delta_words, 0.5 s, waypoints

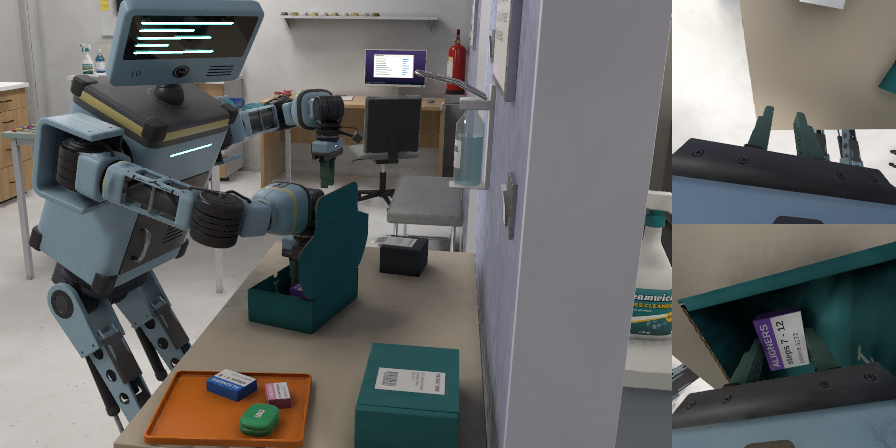R -65 633 1655, 0 100 0, 90 0 -44, 54. L -20 457 2011, -1 100 1, -39 0 -92, 28. Base. Camera 672, 0 28 96, 100 -1 0

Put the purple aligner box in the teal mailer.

R down 15 tipaway 0 close 2 L right 0
